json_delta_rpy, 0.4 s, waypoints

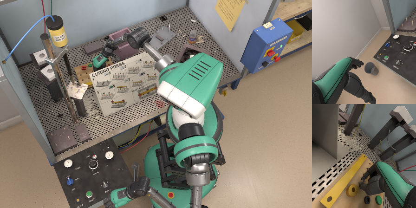R 450 -583 36, 5 1 -100, 91 40 5, 0, tips 15 38 124, 16 57 125, 7 43 71, -10 40 63, -21 39 57. L 410 314 254, 0 0 -100, -100 0 0, 96, tips 15 12 123, 21 -106 124, 4 -106 125, -13 -107 122, -28 -104 102. Base. Camera 366 724 1758, -12 -50 -86, -99 17 4

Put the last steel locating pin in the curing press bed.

{"right": {"position": {"x": -0.1, "y": 0.2, "z": 9.5}, "thumb": {"thumb_x": 1.5, "thumb_y": 13.9, "thumb_z": -4.8}, "index": {"index_x": 2.2, "index_y": -12.9, "index_z": -4.8}, "middle": {"middle_x": 0.0, "middle_y": 0.1, "middle_z": -4.7}, "ring": {"ring_x": 0.1, "ring_y": 0.0, "ring_z": -4.7}, "little": {"little_x": 0.5, "little_y": 0.6, "little_z": -2.8}}, "left": {"position": {"x": -0.3, "y": 0.2, "z": 0.1}}}
